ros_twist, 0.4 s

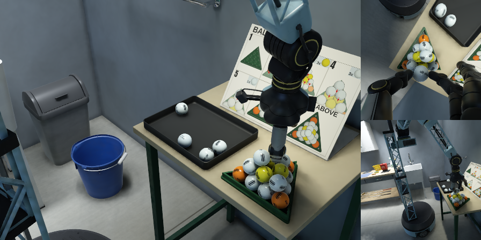R 363 -589 162, 13 5 -99, 93 34 14, 37, tips 0 -31 176, 30 95 176, 0 28 178, -30 95 176. Camera -353 -852 736, 66 51 -56, 59 -80 -3

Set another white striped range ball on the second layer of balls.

twist: {linear: {x: 0.001, y: -0.008, z: -0.047}, angular: {x: 0.00, y: 0.00, z: 0.00}}
gripper: {position: 0.022}
thumb: {thumb_x: 0.000, thumb_y: 0.000, thumb_z: 0.000}
index: {index_x: 0.000, index_y: 0.000, index_z: 0.000}
middle: {middle_x: 0.000, middle_y: 0.000, middle_z: 0.000}
ring: {ring_x: 0.000, ring_y: 0.000, ring_z: 0.000}
